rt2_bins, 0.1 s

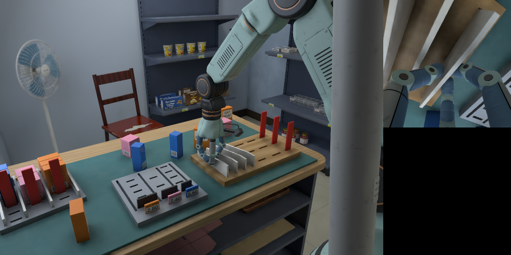R 434 32 915, 1 0 -100, 6 100 0, 10, tips 0 -13 147, 10 7 147, -11 7 147. Base. Camera -195 536 1378, 76 -52 -40, -57 -82 -3

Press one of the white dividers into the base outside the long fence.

0 128 128 128 128 128 128 243 128 128 128 128 128 128 129 128 128 128 128 128
